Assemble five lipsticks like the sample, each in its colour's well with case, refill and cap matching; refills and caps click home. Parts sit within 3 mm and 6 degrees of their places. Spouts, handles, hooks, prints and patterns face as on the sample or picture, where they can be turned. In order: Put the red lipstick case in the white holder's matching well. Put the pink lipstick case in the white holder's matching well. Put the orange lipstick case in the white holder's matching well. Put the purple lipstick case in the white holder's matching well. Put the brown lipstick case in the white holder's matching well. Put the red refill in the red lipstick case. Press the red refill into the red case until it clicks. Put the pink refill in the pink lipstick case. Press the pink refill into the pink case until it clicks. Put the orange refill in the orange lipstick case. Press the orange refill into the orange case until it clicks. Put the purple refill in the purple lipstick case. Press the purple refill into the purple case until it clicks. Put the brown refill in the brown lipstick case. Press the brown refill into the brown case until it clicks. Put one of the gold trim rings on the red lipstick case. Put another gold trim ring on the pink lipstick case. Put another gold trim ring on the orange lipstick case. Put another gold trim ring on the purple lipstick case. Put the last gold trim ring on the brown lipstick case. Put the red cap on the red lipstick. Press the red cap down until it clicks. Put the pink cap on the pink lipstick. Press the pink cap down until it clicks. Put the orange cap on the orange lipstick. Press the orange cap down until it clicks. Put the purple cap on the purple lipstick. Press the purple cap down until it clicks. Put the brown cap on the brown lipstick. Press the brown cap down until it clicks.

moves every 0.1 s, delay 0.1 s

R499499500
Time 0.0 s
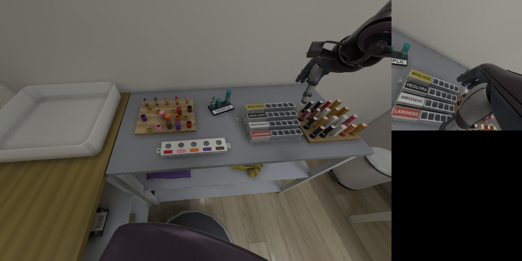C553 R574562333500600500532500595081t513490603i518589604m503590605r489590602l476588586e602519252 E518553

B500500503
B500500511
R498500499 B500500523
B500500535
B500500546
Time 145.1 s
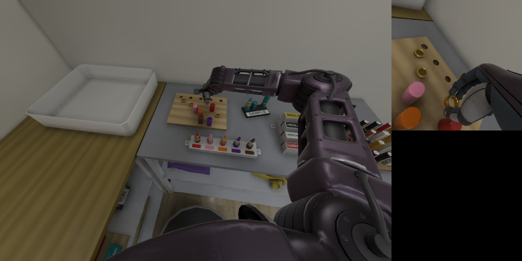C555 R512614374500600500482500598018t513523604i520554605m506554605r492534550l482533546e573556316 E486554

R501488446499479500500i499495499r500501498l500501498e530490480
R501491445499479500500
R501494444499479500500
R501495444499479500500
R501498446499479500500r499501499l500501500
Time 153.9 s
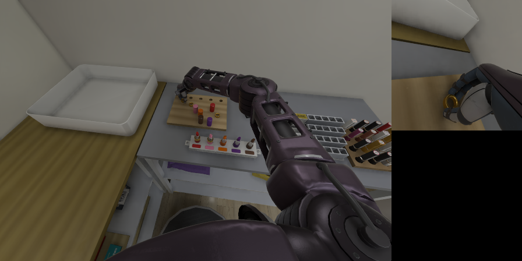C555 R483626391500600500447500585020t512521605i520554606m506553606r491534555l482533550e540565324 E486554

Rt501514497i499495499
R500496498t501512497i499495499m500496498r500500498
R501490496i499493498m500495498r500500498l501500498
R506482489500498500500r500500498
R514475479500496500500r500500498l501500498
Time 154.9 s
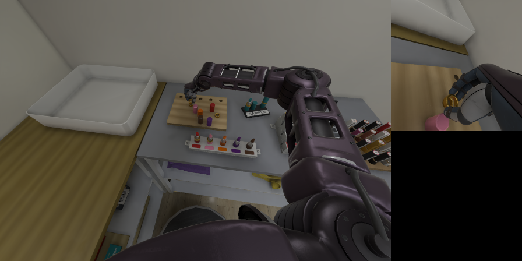C555 R495613373500600501439499580018t513523605i520554605m505554605r492534550l482533545e563557320 E486554

R533489449499492500500
R534492448499492500500
R534493449499492500500
R533495449499492499500t501511497r500501499l500501499
R533496449499492499500
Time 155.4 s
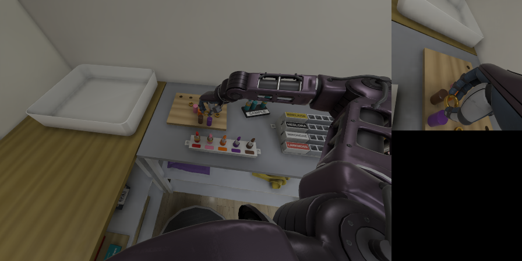C555 R512607348499600501429499571018t512523604i520554605m505554605r492535548l482534543e587553306 E486554

R532499451499493500500
R530502455499493500500
R523504464499494500500
R514506476499496499500
R506505488
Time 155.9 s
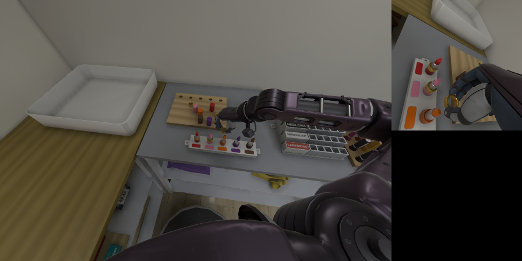C555 R526608327499600501422499563018t512523604i520554605m505554605r492536547l482535542e603554286 E486554

R501503496
R500501499
hold
hold
R500505500
R500510500500500501500
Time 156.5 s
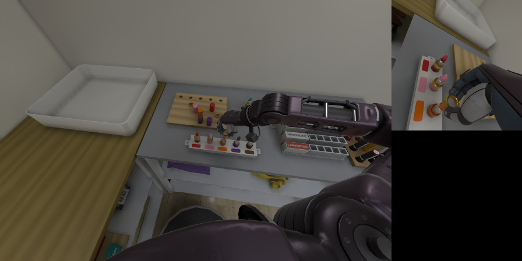C555 R527609325500600500422500562018t512523604i520554605m505554605r492536547l482535542e605554283 E486554

R500515500
R500517500
R500518499
R499518499
R499516500
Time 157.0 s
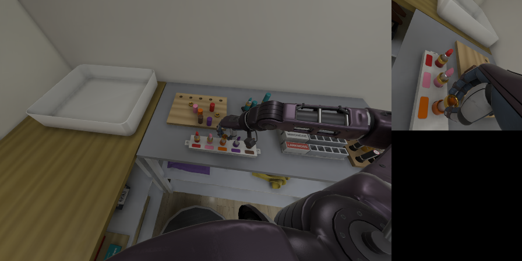C555 R527616325499600500422499562018t512523604i520554605m505554605r492536547l482535542e605556284 E486554

R499513500e498500504
hold
R499502499
hold
hold
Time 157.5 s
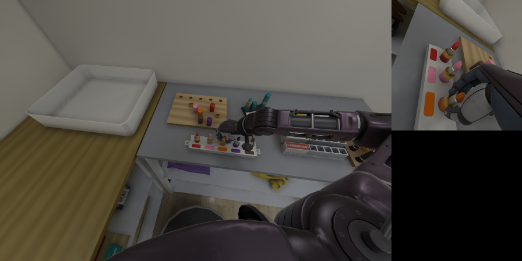C555 R527622325499600500422499562018t512523604i520554605m505554605r492536547l482535542e604557285 E486554

R499500500
Rt501506499i500497499m500497499
Rt500501500i500499500m500499500
Rt500498500i500502500m500502500
Rt500496500i500504500m500505500
Rt500492500i500509500m500509500r500500501l500499501
Rt501494500r500498503l500499502
Rr500499505l500498505
Rm500501500r500499503l500500504
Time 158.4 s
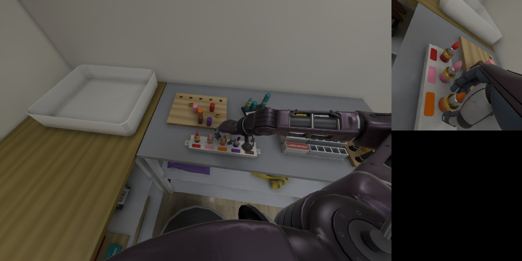C555 R527622325499600500422499562035t512516605i520563606m505563605r492534549l482534544e604557285 E486554

Rr500500502l500500502
Rr500500502l500500501
R499497500l500500501
R499492500t500501500r500500503l501499503
R499483500
R499473500l500500501
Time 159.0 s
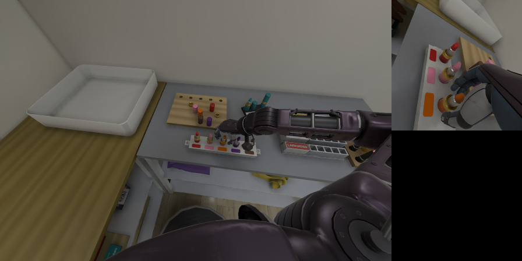C555 R527620326499600500422499562036t513515605i520563606m505563605r492534554l482533548e604556285 E486554

R495468506l500500501
R488470517
R480478530
R474485541
R471492546
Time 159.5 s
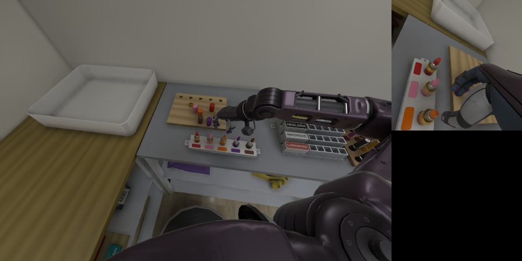C555 R523607332499600500422499562035t513516605i520563606m505563605r492534555l482533550e602553289 E486554

R470496548e467495540
R470500548e465496537
R470503548e463499534
R470507548501500499500e461503531
R471509548e458504529
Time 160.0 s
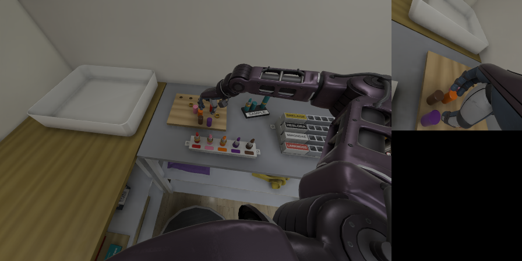C555 R509606355499600499421500562035t513516605i520564606m505563605r492534555l482533550e585552308 E486554

R472513546
R472518545
R475524540
R480529532
R488529520
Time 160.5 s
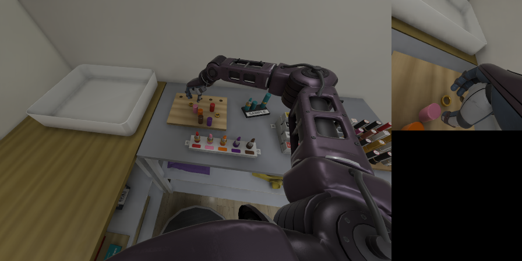C555 R496613378500600499421501562035t513516605i520564606m505563605r492534555l482533550e563556320 E486554

R495523509
R499514502
R500506499
hold
R500500499
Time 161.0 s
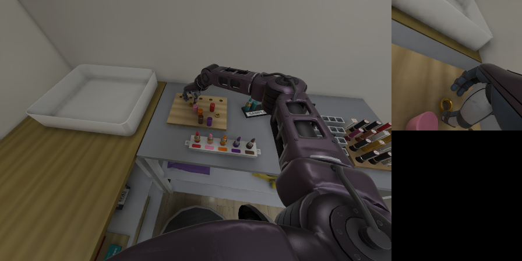C555 R493622383500600500421500562035t513516605i520564606m505563605r492534555l482533550e555563322 E486554

hold
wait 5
R500500498
R500502498
R499504499
R499505499
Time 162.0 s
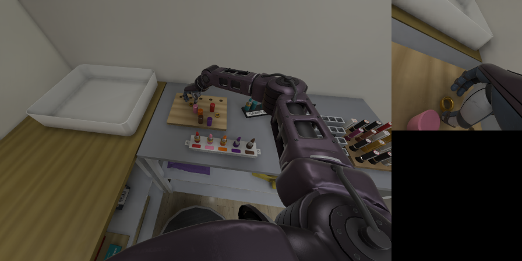C555 R493623383500600500421500562035t513516605i520564606m505563605r492534555l482533550e555563322 E486554

R499505499
R500505499
R499505499
R499506499
R499504499
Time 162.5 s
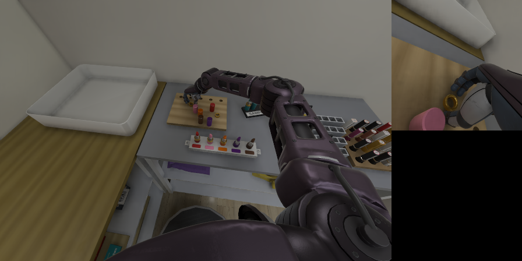C555 R493626383500600500421500562035t513516605i520564606m505563605r492534555l482533550e555565322 E486554

R499499499
Ri499500500
hold
R500499498
hold
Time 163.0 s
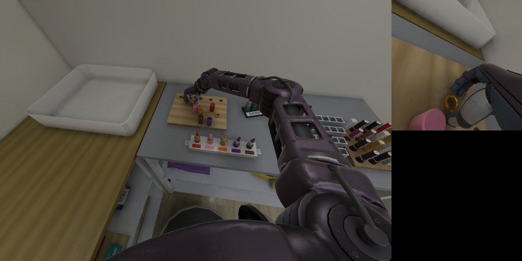C555 R493626383500600500421500562035t513516605i520563605m505563605r492534555l482533550e554565322 E486554

hold
Rt500505500i500495500m500495500
hold
Rt500505500i500495500m500495500
Rt500505500i500494500m500495500
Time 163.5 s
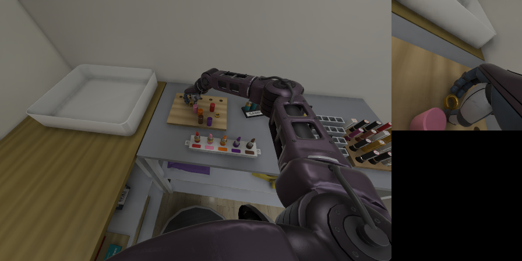C555 R493626383500600500421500562027t513520605i519559606m505559605r492534555l482533550e555565322 E486554

Rt500505500i500494500m500495500
Rt500505500i500494500m500495500
Rt500502499i500498499m500499499
Rt500507498i500497499m500497499r500500499l500500499
Rt501512496i499496498m500496497r500500497l501500498
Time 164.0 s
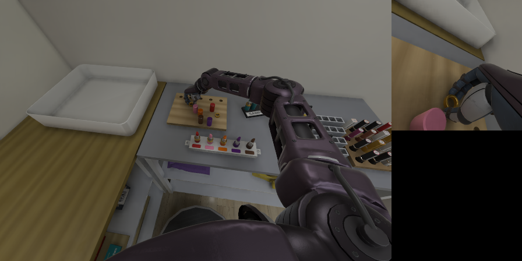C555 R493626383500600500421500562020t513522605i520554606m505555606r492534555l482533550e555565322 E486554

Rm500495498
Rt501509498i499495499l501500498
R499494499t501507499i500495499r500500498l500500498
R500488499m500495499r500500498l500500498
R500478498i500496499m500496499r500500498l500500498
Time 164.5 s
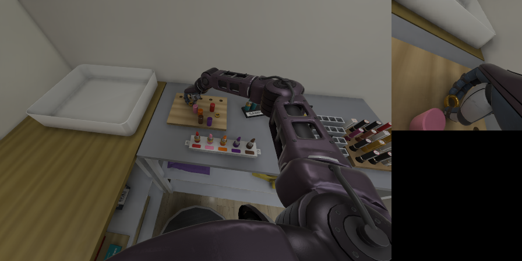C555 R493625383500600500421500562019t513523605i520554605m505555605r492534552l483533547e555565322 E486554

R502471496r500500498l500500498
R510470485
R520473474
R529479463t501509498r499501499l500501499
R533483458t501510497i499496499m500496498e548485478
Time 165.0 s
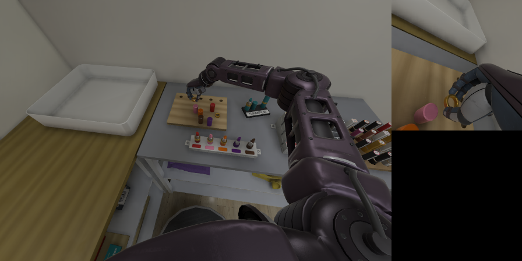C555 R498612376500600500422500562019t513523605i520554605m505555605r492534549l482533545e564558320 E486554

R534488455t501511497i499495499m500495498r500501499l500501499
R534491454t501512497r500501499l500501499
R534494454t501511497
R536494454r500501499l500501499
R535496454
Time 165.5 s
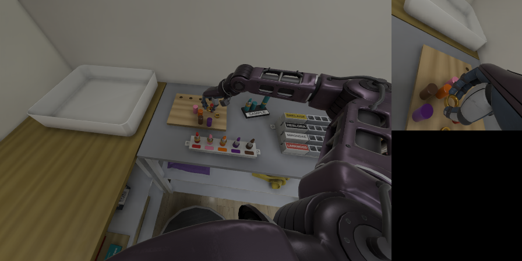C555 R515608355500600501422499562019t513523604i520554606m506555605r492535548l482535544e587554306 E486554

R535497454
R535499454
R535501454
R532503457
R528505463
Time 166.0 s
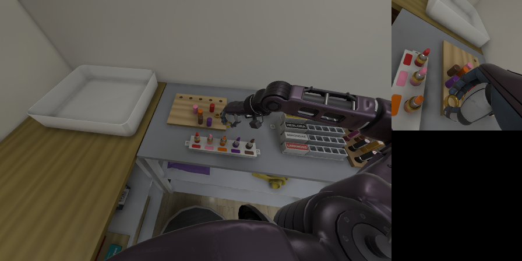C555 R533607333500600501422499562018t513523604i520554606m506555605r492536547l482535543e604554284 E486554

R520506474
R512507484t501509498e507503478
R505505493t501507498i499496499m499496499
hold
Rt501508498
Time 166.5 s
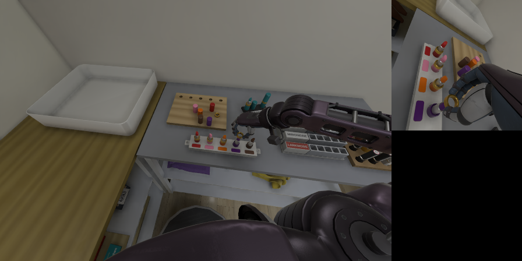C555 R540609324500600500421500562019t513523604i520554606m505555605r492536547l482535543e610554269 E486554

Rl500500501
hold
hold
hold
R499501500
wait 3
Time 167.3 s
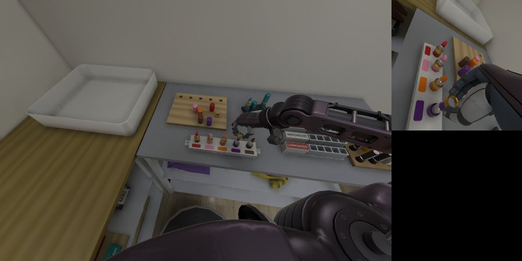C555 R540609324500600500421500562019t513523604i520554606m505555605r492536547l481535544e610554269 E486554

R499504499500500501500
R499509499
R500514499
R499517500
R499519500
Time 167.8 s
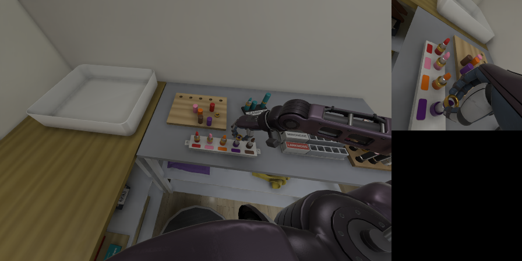C555 R540613323499600500421499562019t513523604i520554606m505555605r492536547l481535544e610554270 E486554

R499518500
R499516499
R499513499
hold
hold
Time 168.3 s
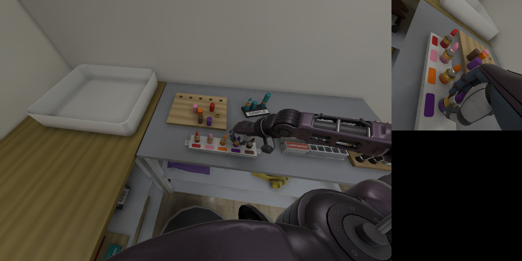C555 R540621323499600500421499562019t513523604i520554606m505555605r492536547l481535544e610555272 E486554

R499500500t500508499r500500501
hold
hold
Rt500504499i500498499m500498499
Rt500500499i500500501m500499500r500500499
Rt500498500i500502500m500502500
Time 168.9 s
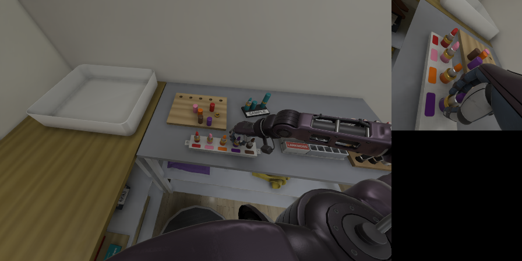C555 R540621323499600500421499562020t513522605i520554606m505555605r492536548l481535544e610555272 E486554

Rt500496500i500504500m500505500
Rt500492500i500509499m500509500r500500501l500500501
Rt500494500m500507500r500498503l500499503
Rt500497500i500504500r500498505
Ri500501500r500500504l501498503
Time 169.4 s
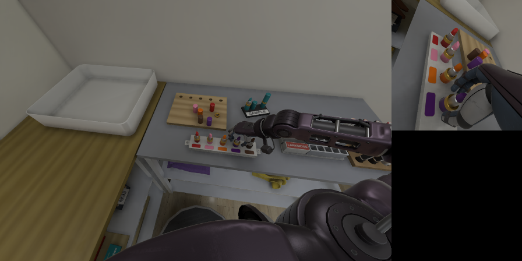C555 R540621323499600500421499562035t513515605i520563605m505563605r492535550l481534546e609555272 E486554

R499497500r500500503l501499502
R499491500r500499502l501499502
R499481500r500499502
R498470500500501500500l500500502
R497469505500504500500r500500501l500500501
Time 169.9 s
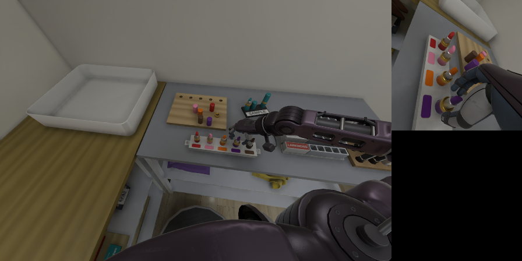C555 R540616323499600500422499562036t513515605i520563605m505564605r492534554l482533549e610555271 E486554

R494477512500510500500
R492487518500515500500
R490494522500519500500
R490499523500520500500
R490501523500520500500e489499526
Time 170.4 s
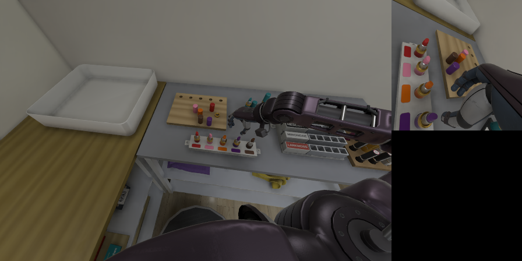C555 R538608331499600500437499578036t513515605i520563605m505564605r492534555l482533550e609554275 E486554

R491503523500520500500e488498527
R490504523500520500500e486499527
R490506523500520499500e485503527
R490506523500520499500e484503527
R490507522501520500500e481501527
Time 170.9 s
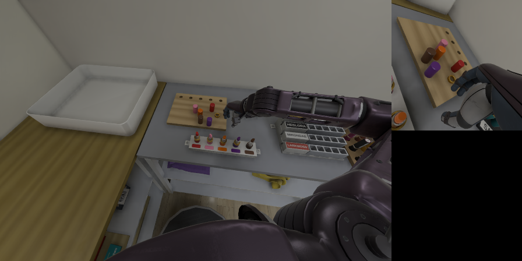C555 R533610342500600500467500594036t513515605i520563605m505564605r492534555l482533550e602555289 E486554

R490508522501520500500e480502526
R490509522500519500500e479504525
R491510522500519500500
R491510522500520499500
R490511522500520499500
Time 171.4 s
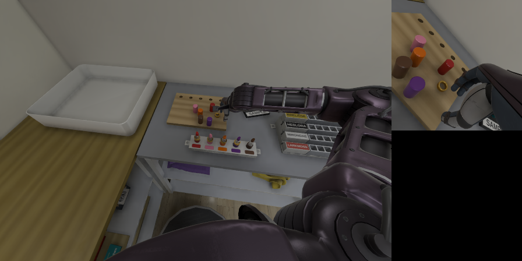C555 R529615354499600500500500600036t513515605i520563605m505564605r492534555l482533550e592556302 E486554

R490512521500519500500
R491513519500517500500e475502519
R494512515500514500500e477499516
R495510511501509499500e483495512
R497507505501505499500
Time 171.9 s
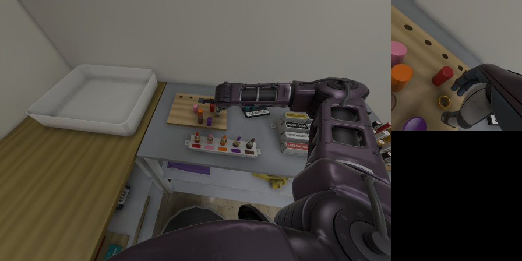C555 R525621363500600499528501596036t513515605i520563605m505564605r492534555l482533550e579558312 E486554

R499503502
hold
hold
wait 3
R499499498
hold
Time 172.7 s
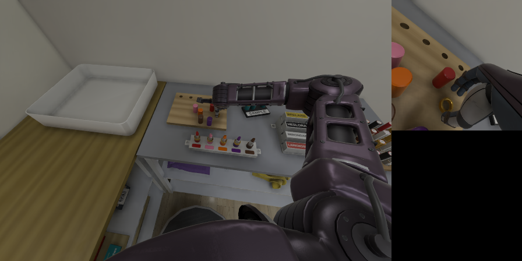C555 R525622364500600500531500595036t513515605i520563605m505564605r492534555l482533550e577557314 E486554

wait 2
R499500499
R499502499e500499500
R499504499e498498501
R499505499e499496501
R499506499e499497501
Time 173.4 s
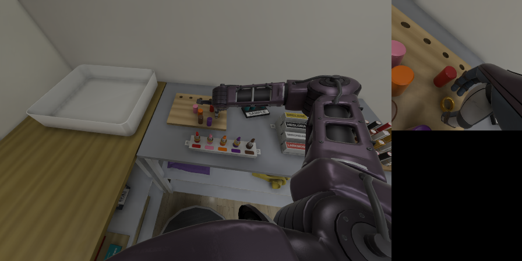C555 R525624364500600500531500595036t513515605i520563605m505564605r492534555l482533550e576558314 E486554

R500506499e498501501
R500505499e498501501
R500506499
hold
R499499499m501499500
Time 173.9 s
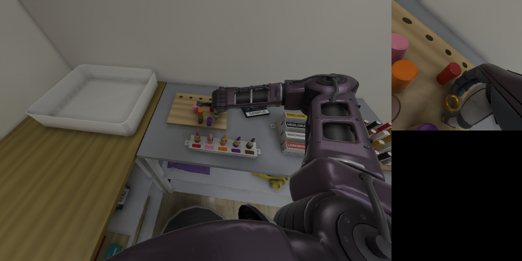C555 R525626364500600500531500595036t512515605i520563605m505564605r492534555l482533550e575557315 E486554

Rt500501500
hold
hold
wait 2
Rt500505500i500495500m500495500
hold
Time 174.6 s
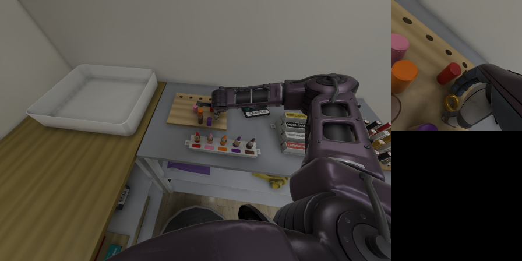C555 R525626364500600500531500595034t513516605i520563605m506563605r492534555l482533550e575557314 E486554

Rt500505500i500495500m500495500
Rt500505500i500495500m500495500
Rt500505500i500495500m500495500
R500500499t500505500i500495500m500495500
Rt500500499i500494500m499500500
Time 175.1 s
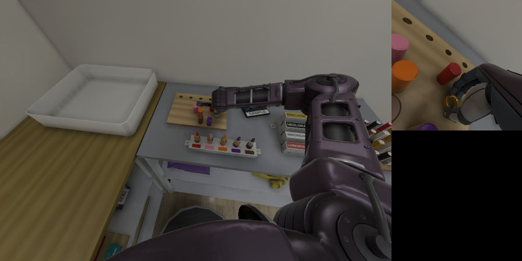C555 R525626364500600500531500595020t513522605i520555606m506555606r492534555l482533550e575557315 E486554

Rt500504499i500499500m499498499
Rt501509498i499498499m500496498r500500499l500500499
Rt501513497i499497498m500494498r500500497l500500498
R500499499t501510498m500496499l501500498
R501494497500499501500l501500498
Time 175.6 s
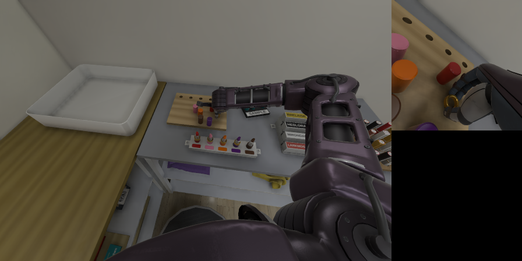C555 R525626364500600500531500595018t513523605i520554605m505554605r492534553l482533548e575557314 E486554

R503488494500496501500r500500498l501500498
R507484487500491500500m500495498r500500498l500500498
R512482481500486500500
R515482476500482500500r500501498l500500498
R517484474500480500500l500501498
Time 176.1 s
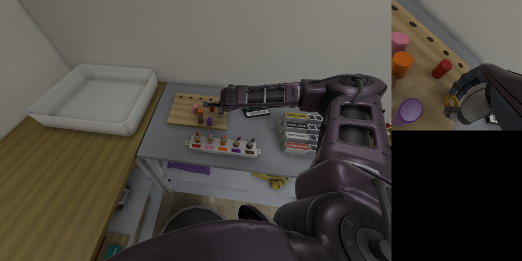C555 R529620359500600500517500598018t513523605i520554605m505554605r492533550l482533546e582554310 E486554

R517486472500480500500t501510497i499495499m500495498r499501498
R517487473500480500500t501511497
R517488473500480500500m500494498l500501499
R517489473500480500500i499494498r500501499
R517490472500479500500
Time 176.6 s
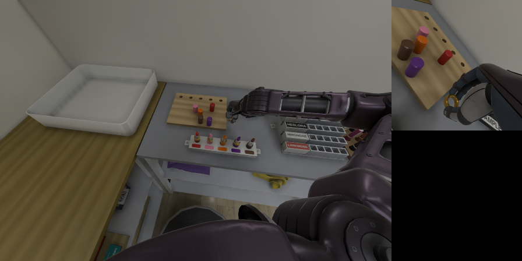C555 R537613346500600500483500599018t513524605i520554605m505554605r491535548l482534544e599552293 E486554

R517491472499479500500
R517492473499479500500
R517493474500480500500
R517493474500480500500
R517494474500480499500
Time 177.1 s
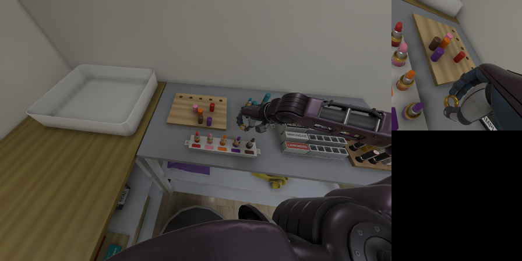C555 R546609332499600500450500587018t513523605i520554605m505554605r492535548l482535543e609554273 E486554

R515497475500481499500
R513500478500483500500e505507469
R509502485500488500500e503506479
R505503492500492500500e501504489
R502503496
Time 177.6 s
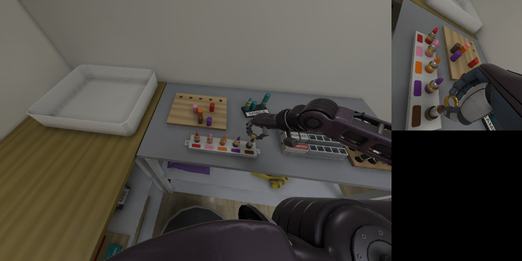C555 R553608322499600501429499570018t513523605i520554605m505554605r492535548l482535543e613557257 E486554

hold
hold
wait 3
R499501501
hold
hold
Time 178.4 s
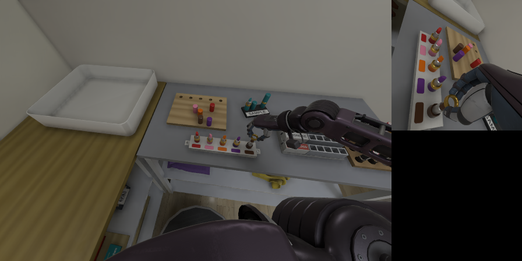C555 R553609322499600500427499569018t513523605i520554605m505554605r492535548l482535543e613557256 E486554

hold
R499504499500500499500
R499509499501500498500
R499515499t500511497i500495499r500501499l500501499
R499517500
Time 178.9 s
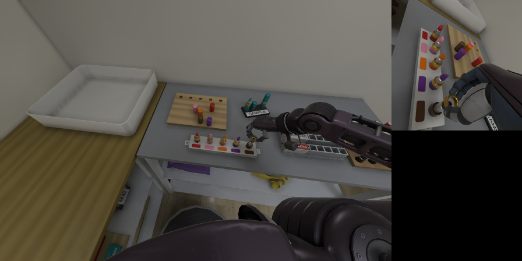C555 R554612322501600501427500568018t513523605i520554605m505554605r492535548l482535543e613557256 E486554

R499519500
R499518500
R499516500
R499512500
R499507500
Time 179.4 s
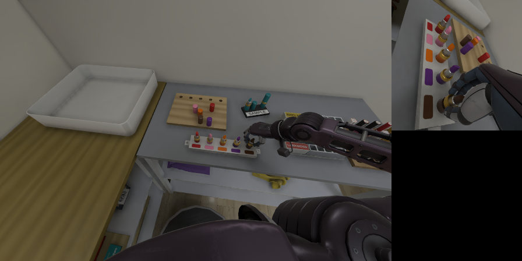C555 R554620322501600501427500568018t512524604i520554605m506554606r492536547l482536542e613557258 E486554

hold
hold
Rt501508498i499496499m499495498
Rt500503500i500499500m500498500
Rt500499500i500501500m500501500
Rt500497500i500503500m501503500
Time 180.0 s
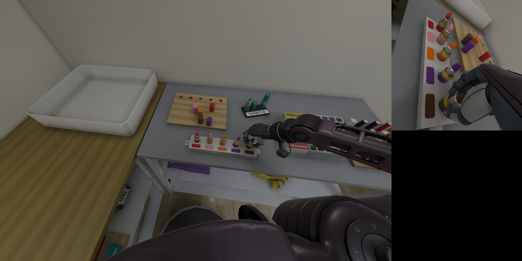C555 R554622322501600501427500569019t512523605i520554605m505554606r492536547l482536542e613557259 E486554

Rt500495500i500505500m500505500
Rt500493500i500508500m500509500r500499504l500499503
Rt500495500m500506500r500499503l500499502
Rt500498500r500498506l500499504
Ri499501500r500500503l501498503
